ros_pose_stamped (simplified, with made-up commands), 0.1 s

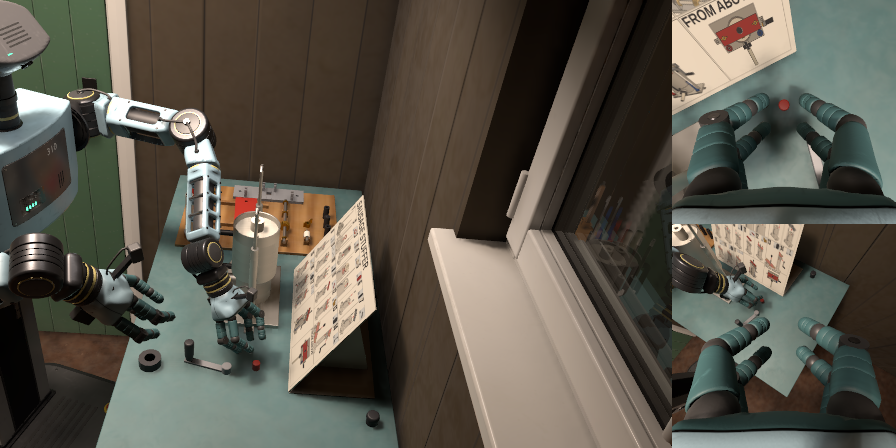R 535 -291 1146, 46 54 -71, 76 -65 0, 28, tips 19 -22 131, 19 22 131, -19 22 131, -19 -23 131. L 605 -19 853, 57 -12 -82, -21 -98 0, 30, tips 19 23 131, 19 -23 131, -19 -23 131, -19 23 131. Base. Camera 918 -950 1870, -14 81 -57, 96 26 13
right_pose: {position: {x: 0.5347, y: -0.2912, z: 1.1464}, orientation: {x: -0.839, y: -0.390, z: -0.346, w: 0.159}}
right_gripper: {position: 0.0284}
right_thumb: {thumb_x: 0.0187, thumb_y: -0.0222, thumb_z: 0.1309}
right_index: {index_x: 0.0186, index_y: 0.0223, index_z: 0.1308}
right_middle: {middle_x: -0.0186, middle_y: 0.0222, middle_z: 0.1308}
right_ring: {ring_x: -0.0186, ring_y: -0.0226, ring_z: 0.1309}
left_pose: {position: {x: 0.6053, y: -0.0195, z: 0.8529}, orientation: {x: 0.947, y: -0.103, z: 0.302, w: 0.031}}
left_gripper: {position: 0.0297}
left_thumb: {thumb_x: 0.0186, thumb_y: 0.0231, thumb_z: 0.1313}
left_index: {index_x: 0.0186, index_y: -0.0229, index_z: 0.1311}
left_middle: {middle_x: -0.0186, middle_y: -0.0229, middle_z: 0.1311}
left_ring: {ring_x: -0.0186, ring_y: 0.0229, ring_z: 0.1311}
base: {forward: 0.0000, left: 0.0000, turn_left: 0.000}

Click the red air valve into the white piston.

right_pose: {position: {x: 0.5343, y: -0.2910, z: 1.1467}, orientation: {x: -0.838, y: -0.390, z: -0.346, w: 0.159}}
right_gripper: {position: 0.0286}
right_index: {index_x: 0.0186, index_y: 0.0224, index_z: 0.1307}
right_middle: {middle_x: -0.0186, middle_y: 0.0229, middle_z: 0.1310}
left_pose: {position: {x: 0.6097, y: -0.0214, z: 0.8498}, orientation: {x: 0.945, y: -0.104, z: 0.309, w: 0.033}}
left_gripper: {position: 0.0298}
left_thumb: {thumb_x: 0.0186, thumb_y: 0.0232, thumb_z: 0.1313}
left_index: {index_x: 0.0186, index_y: -0.0229, index_z: 0.1315}
left_middle: {middle_x: -0.0186, middle_y: -0.0229, middle_z: 0.1315}
left_ring: {ring_x: -0.0186, ring_y: 0.0229, ring_z: 0.1315}
base: {forward: 0.0000, left: 0.0001, turn_left: 0.000}
